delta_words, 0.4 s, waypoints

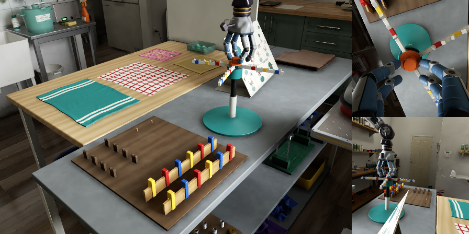R 219 369 1092, 0 100 -1, -56 1 83, 36, tips 19 -26 147, 18 26 146, -18 26 146, -18 -26 146. Base. Camera 1499, -2 49 87, 100 4 0

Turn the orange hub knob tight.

R left 14 away 7 ccw 52 close 1t500499500i500500500m500499500r500501500 B500499500
